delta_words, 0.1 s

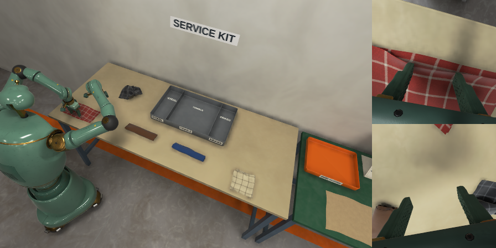R -494 1134 1055, 9 97 24, -42 -18 89, 70. L -747 1253 1052, 0 100 1, -92 -1 38, 62. Base. Camera 1287, 5 78 62, 100 -7 0

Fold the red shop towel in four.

R right 0 L left 1 down 7 near 5 tipaway 0 B500500500
